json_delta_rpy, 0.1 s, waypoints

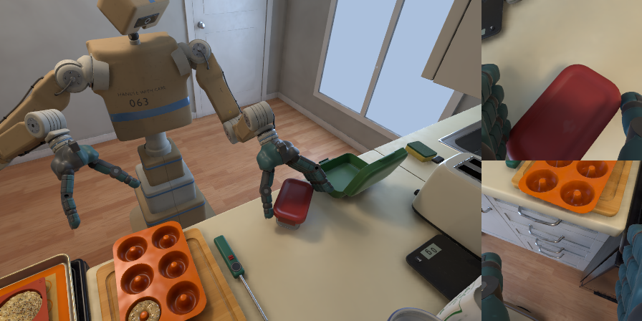R 492 -256 86, 67 28 -69, 36 -93 -3, 156, tips 0 -96 181, 43 93 184, 14 93 184, -14 93 184, -43 93 184. L 751 236 84, 73 7 -68, -15 -95 -26, 155, tips 0 92 181, 43 -88 183, 14 -88 183, -14 -88 183, -43 -88 183. Camera 1147 -177 660, -68 39 -63, 49 87 1

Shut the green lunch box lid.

{"right": {"position": {"x": 0.7, "y": 0.2, "z": -0.5}, "rotation": {"roll": -0.2, "pitch": 0.5, "yaw": -0.1}, "thumb": {"thumb_x": 0.0, "thumb_y": 0.1, "thumb_z": 0.0}, "index": {"index_x": 0.0, "index_y": -0.1, "index_z": 0.0}, "middle": {"middle_x": 0.0, "middle_y": -0.1, "middle_z": 0.0}, "ring": {"ring_x": 0.0, "ring_y": -0.1, "ring_z": 0.0}, "little": {"little_x": 0.0, "little_y": -0.1, "little_z": 0.0}}, "left": {"position": {"x": 0.3, "y": -0.1, "z": 17.5}, "rotation": {"roll": 0.1, "pitch": -0.2, "yaw": 0.1}, "thumb": {"thumb_x": 0.0, "thumb_y": -1.2, "thumb_z": -0.4}, "index": {"index_x": 0.0, "index_y": 0.9, "index_z": 0.0}, "middle": {"middle_x": 0.0, "middle_y": 0.9, "middle_z": 0.0}, "ring": {"ring_x": 0.0, "ring_y": 0.9, "ring_z": 0.0}, "little": {"little_x": 0.0, "little_y": 0.9, "little_z": 0.0}}}
